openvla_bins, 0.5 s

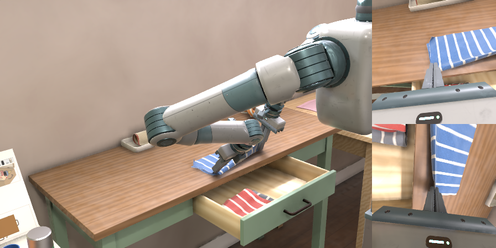R 308 93 1845, -18 80 58, -61 -55 57, 3. L 115 167 1656, -39 54 75, 78 -24 58, 1. Base. Camera 1622, -4 -94 -34

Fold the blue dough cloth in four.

129 127 127 123 129 125 59 128 128 128 125 127 126 54 128 128 128
